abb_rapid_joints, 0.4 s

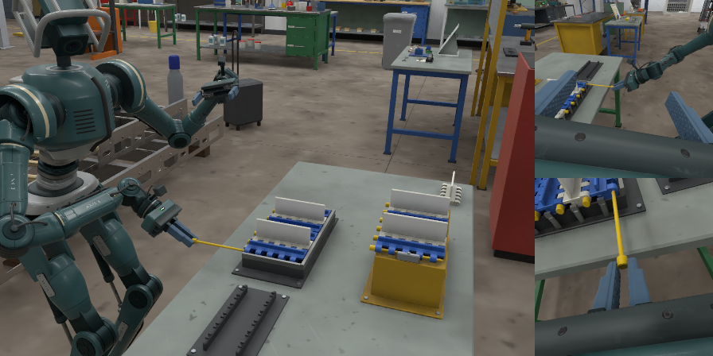R joints 31 41 -62 122 -8 -75 -109, 493 -146 42, 85 1 -52, 1 -100 0, 11. L joints 17 41 24 115 -57 88 -51, 374 248 319, 18 -98 -11, -96 -16 -22, 110. Torso joints 407. Base. Camera 1089 -1215 709, -31 87 -37, 94 35 2
T_ROB_R: MoveAbsJ [31.2,40.6,-62.1,121.8,-7.9,-74.6,-109.1], vmax, fine, tool0;
T_ROB_R: g_MoveTo 11.3;
T_ROB_L: MoveAbsJ [17.5,40.6,23.5,115.0,-56.6,88.4,-51.0], vmax, fine, tool0;
T_ROB_L: g_MoveTo 110.0;
Set_torso [406.7];
Set_base [0.0,0.0,0.0];

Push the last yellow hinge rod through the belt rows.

T_ROB_R: MoveAbsJ [36.9,36.9,-60.9,110.7,-3.0,-68.5,-112.1], vmax, fine, tool0;
T_ROB_R: g_MoveTo 0.1;
Set_base [0.1,0.2,0.0];
